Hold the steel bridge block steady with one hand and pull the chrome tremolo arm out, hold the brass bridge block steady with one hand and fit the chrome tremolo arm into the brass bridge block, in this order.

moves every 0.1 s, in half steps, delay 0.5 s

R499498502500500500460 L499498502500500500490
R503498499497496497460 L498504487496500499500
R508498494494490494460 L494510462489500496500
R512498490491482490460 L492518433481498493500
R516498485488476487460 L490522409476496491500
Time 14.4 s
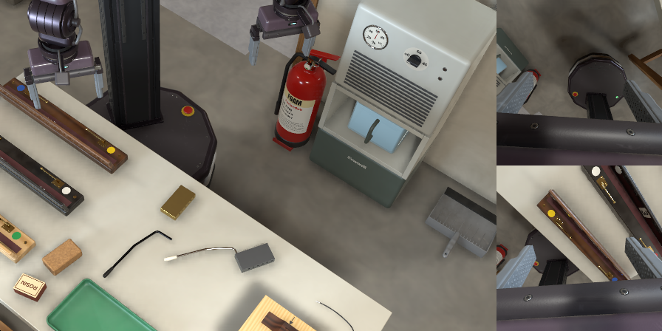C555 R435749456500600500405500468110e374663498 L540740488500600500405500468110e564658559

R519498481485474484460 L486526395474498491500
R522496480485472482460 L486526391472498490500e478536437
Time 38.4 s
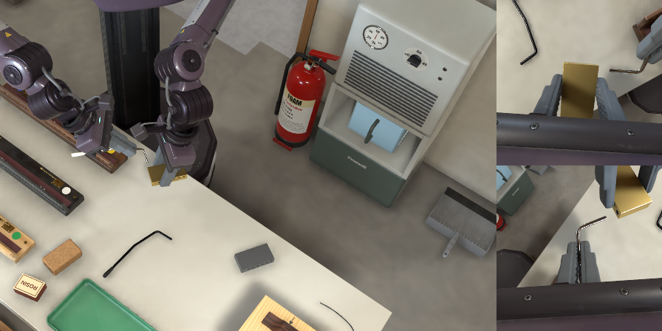C555 R466779449568573502503501400004e363702496 L482777434476597492467499594040e516702518

R503498499
R503498497
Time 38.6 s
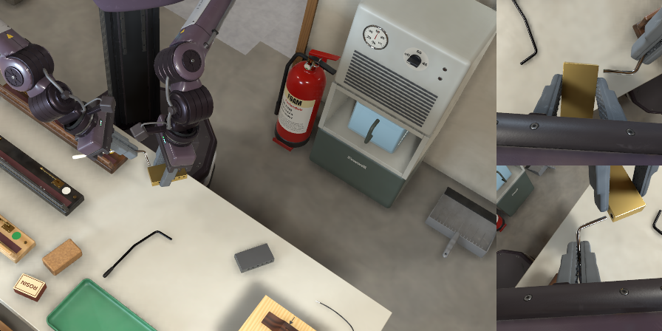C555 R467779447568573503503501400004e364702496 L482778434476597492467499594040e516702518

R503498497
R503498497
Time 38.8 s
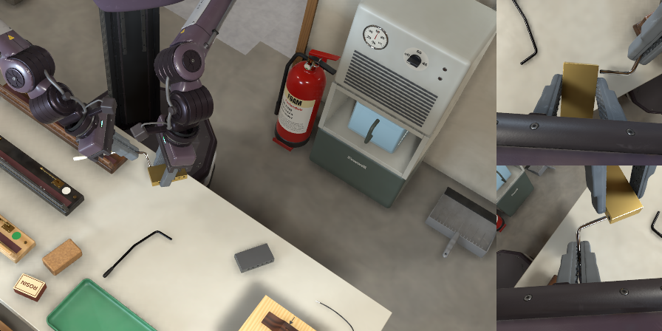C555 R467779446568573503503501400004e365702495 L482778434476597492467499594040e516702518

R503498497
hold
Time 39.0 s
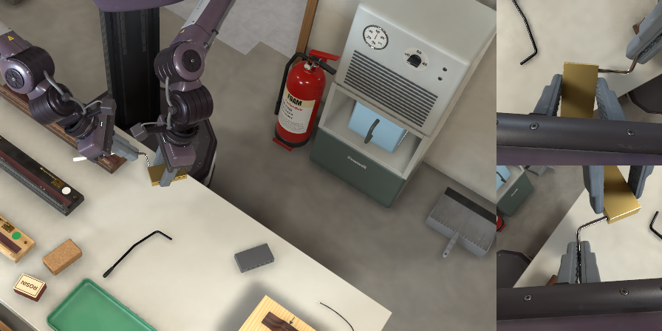C555 R467779446568573502503501400004e365702495 L482777434476597492467499594040e516702518

hold
hold
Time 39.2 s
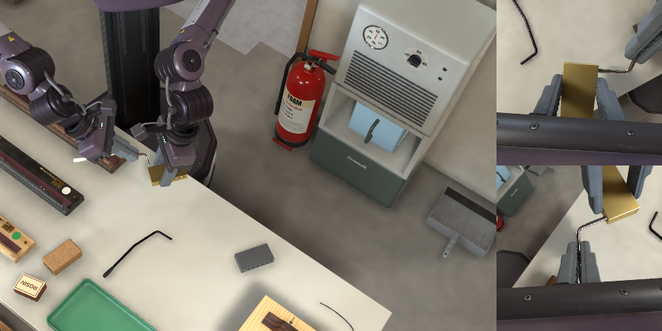C555 R468779445568573503503501400004e365702495 L482777434476597492467500594040e516702518

R504496495500502500500 L500496506499502502500
R507496487 L499496508
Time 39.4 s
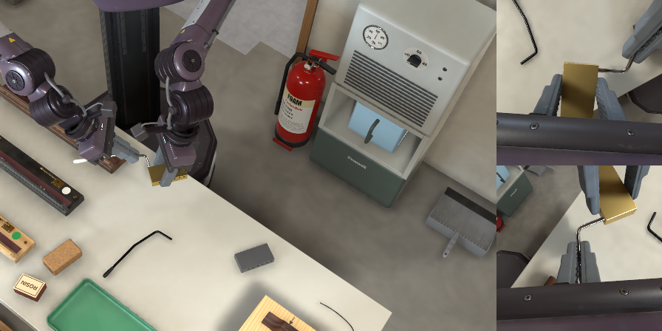C555 R468779445568573502502501400004e366702494 L482777434476597492467499594040e516702518

R508496484498504499500 L498498512502502501500
R507496481496508501500 L494498517506504502500
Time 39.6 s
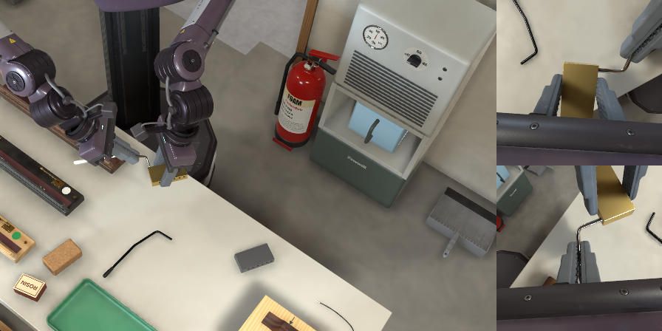C555 R468779444568573503503501400004e366702494 L482777434476597492467500594040e516702518

R504494482496510501500 L491498518506504502500
R503494480494510498500 L490500522507506505500
R504494476494512498500 L489500526
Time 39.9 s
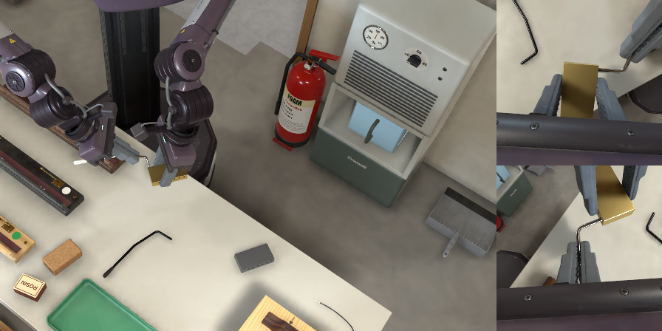C555 R468779444568573503502501400004e367702494 L482777434476597492467500594040e517702518

R506494472
R506494477 L489500524508506503500
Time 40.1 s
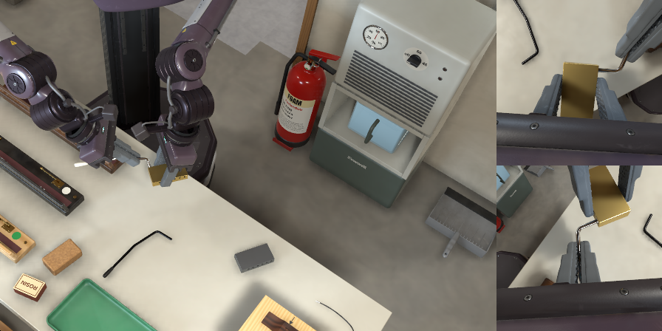C555 R469779442568573502502501400004e367702493 L482777434476597492467500594040e517702518

R504494476494510500500
R502496484496508501500 L491502520506506502500
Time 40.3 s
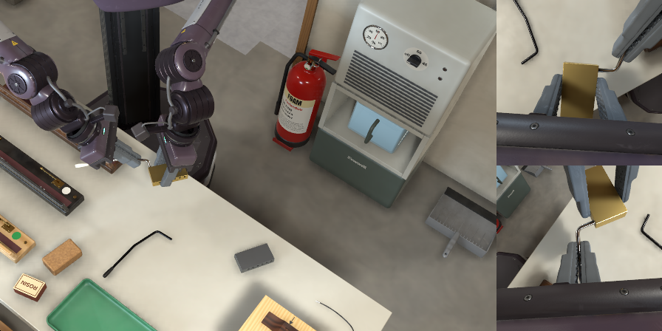C555 R469779442568573501501501400004e368701493 L482777434476597492467500594040e517702518

R501496492498504499500 L495500515504504501500
R503498499498500499500 L498500512502504501500
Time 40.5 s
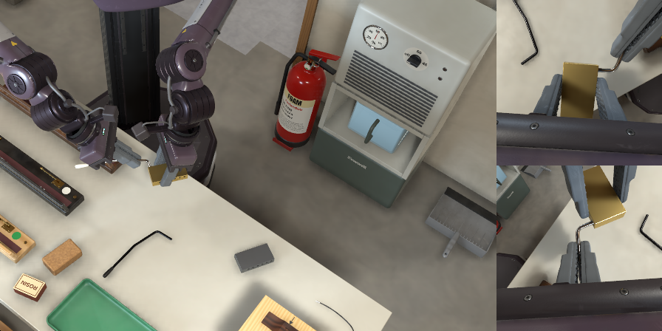C555 R469779441568573500500500400004e368702493 L482777434475596492467499595040e517702518

R501500503500498500500 L500500506501502498500
R501500504500496500500 L503500503499500497500
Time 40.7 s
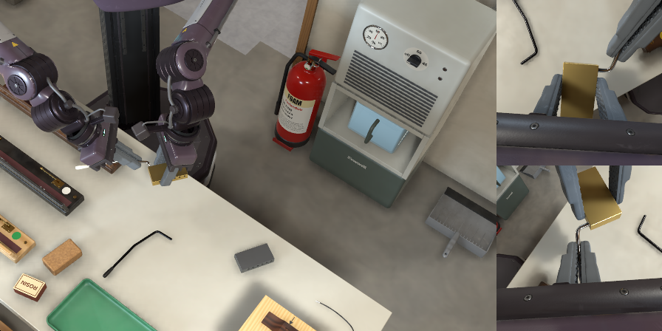C555 R469779441568573501500501400004e368702493 L482777434475596492467499594040e517702518

R502500507500496500500 L504498501
hold
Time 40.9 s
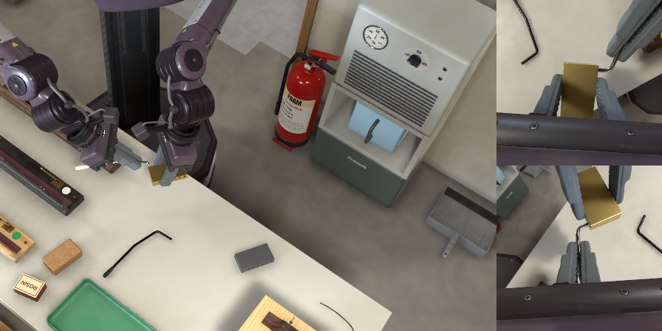C555 R469779440568573501500501400004e368702493 L482777434475596492467500594040e517702518

R501498509 L504496501
hold
